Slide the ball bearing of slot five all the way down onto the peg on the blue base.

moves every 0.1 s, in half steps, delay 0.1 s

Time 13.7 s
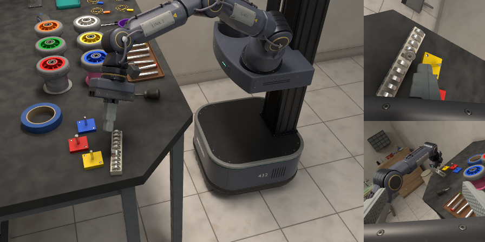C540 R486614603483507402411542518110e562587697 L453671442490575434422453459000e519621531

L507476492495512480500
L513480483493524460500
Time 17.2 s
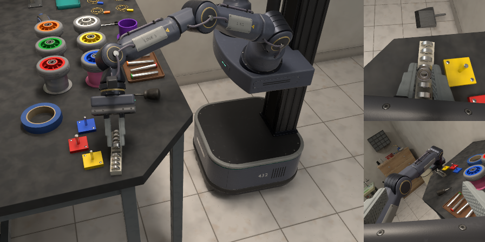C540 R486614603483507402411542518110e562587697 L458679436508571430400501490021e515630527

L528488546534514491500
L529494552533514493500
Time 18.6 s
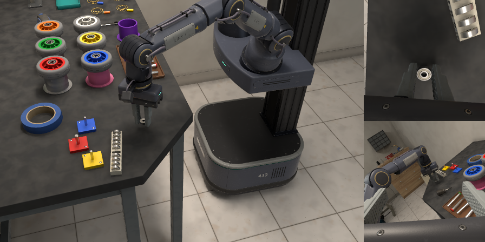C540 R487614603483507402411542518110e562587697 L474684465501600498406502535021e532618517

hold
L502500501
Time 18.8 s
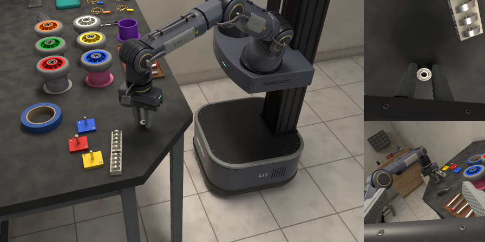C540 R486614603483507402411542518110e562587697 L474686465501600503407500537021e531619516

hold
hold
L501506502
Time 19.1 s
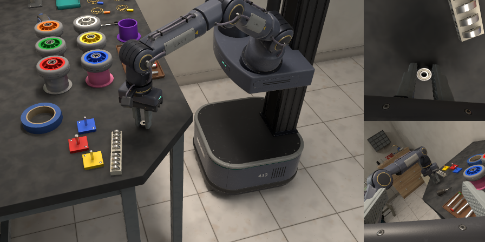C540 R487614603483507402411542518110e562587697 L474686465501600502407500537021e531619516

L501512502
L502512501
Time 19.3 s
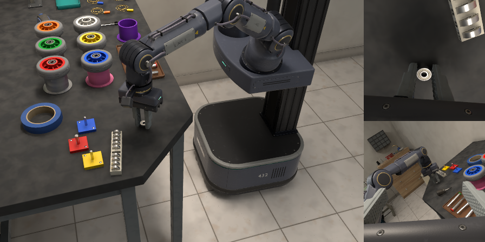C540 R487614603483507402411542518110e562587697 L474687465501600502407500537021e531619516

L502506501499500502510
L502504501499500502509
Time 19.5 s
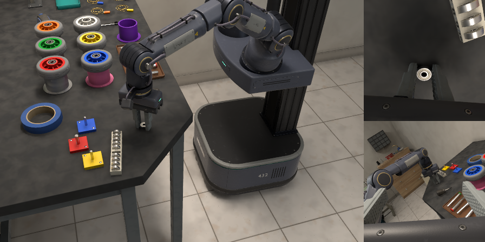C540 R486614603483507402411542518110e562587697 L474688465501600502407500537021e531620516

L501500502
hold
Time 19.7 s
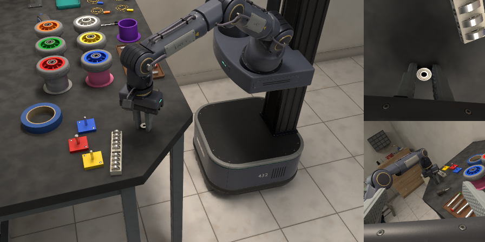C540 R487614603483507402411542518110e562587697 L474689465500600502407500537028e532619516

hold
L502498501496500501500
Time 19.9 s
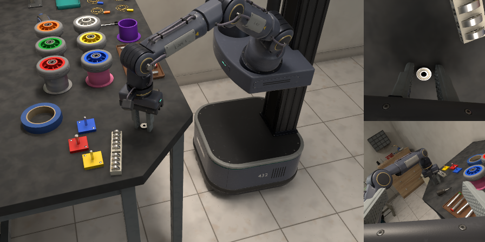C540 R487614603483507402411542518110e562587697 L474689465501600502407500537030e531619516

L502498501491500504500
L501494498481500507500
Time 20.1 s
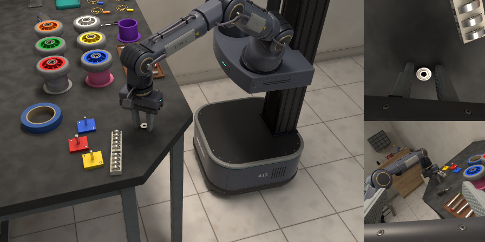C540 R487614603483507402411542518110e562587697 L474689465501600501407500537030e532618516

L499492498474500509500e514452537
L499490498469500512500e517448542
